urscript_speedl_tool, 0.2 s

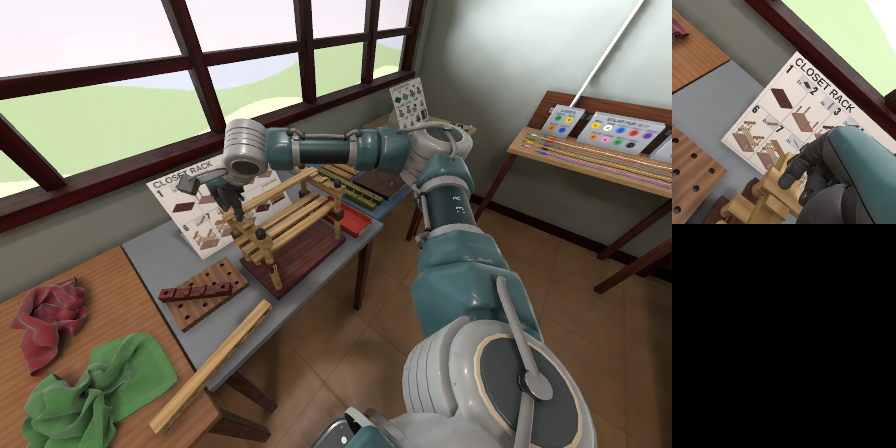R -252 363 413, -6 100 3, -81 -6 59, 22, tips 15 21 125, 15 73 125, 7 43 74, -10 40 66, -22 39 60. Base. Camera 671, 0 70 71, 100 0 0

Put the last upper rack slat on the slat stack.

speedl(in_tool([-0.217, 0.061, -0.080, -0.04, -0.02, 0.13]), a=5)
rq_move(199)
set_thumb([0.000, 0.000, 0.000])
set_index([0.000, 0.000, 0.000])
set_middle([0.000, 0.000, 0.000])
set_ring([0.000, 0.000, 0.000])
set_little([0.000, 0.000, 0.000])
set_base([0.000, 0.000, 0.00])
